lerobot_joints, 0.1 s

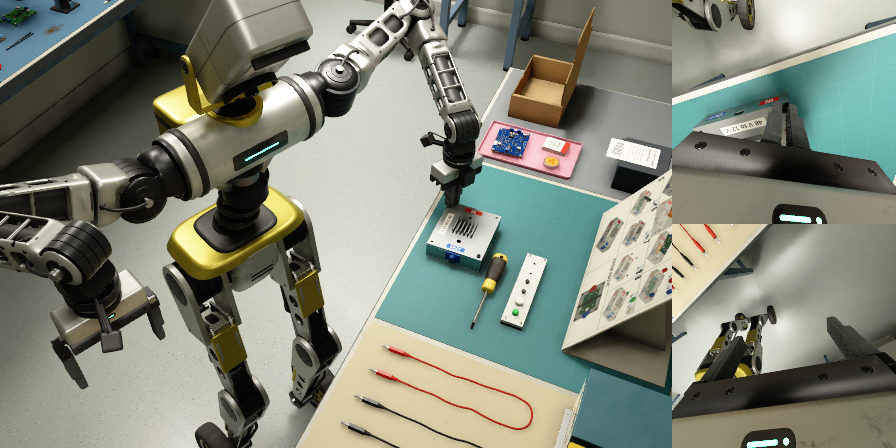R joints 10 111 13 112 118 -102 26, 310 -394 1199, 0 0 -100, 0 -100 0, 110. L joints 69 109 -100 129 75 -63 -165, 214 430 905, 0 0 -100, 13 99 0, 7. Torso joints 472. Base. Camera 936 -515 2005, -54 45 -71, 65 76 -2
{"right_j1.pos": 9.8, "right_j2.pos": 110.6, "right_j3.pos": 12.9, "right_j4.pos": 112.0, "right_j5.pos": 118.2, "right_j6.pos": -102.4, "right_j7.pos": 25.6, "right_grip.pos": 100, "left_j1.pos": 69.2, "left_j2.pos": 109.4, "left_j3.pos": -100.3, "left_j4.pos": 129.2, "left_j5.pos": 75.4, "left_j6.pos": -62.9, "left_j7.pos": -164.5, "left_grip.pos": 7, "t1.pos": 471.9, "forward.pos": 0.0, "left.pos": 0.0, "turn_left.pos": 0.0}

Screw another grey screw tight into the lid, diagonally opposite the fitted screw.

{"right_j1.pos": 9.8, "right_j2.pos": 110.6, "right_j3.pos": 12.9, "right_j4.pos": 112.0, "right_j5.pos": 118.2, "right_j6.pos": -102.4, "right_j7.pos": 25.6, "right_grip.pos": 100, "left_j1.pos": 69.2, "left_j2.pos": 109.5, "left_j3.pos": -100.4, "left_j4.pos": 129.3, "left_j5.pos": 75.2, "left_j6.pos": -62.7, "left_j7.pos": -162.9, "left_grip.pos": 20, "t1.pos": 471.9, "forward.pos": 0.0, "left.pos": 0.0, "turn_left.pos": 0.0}
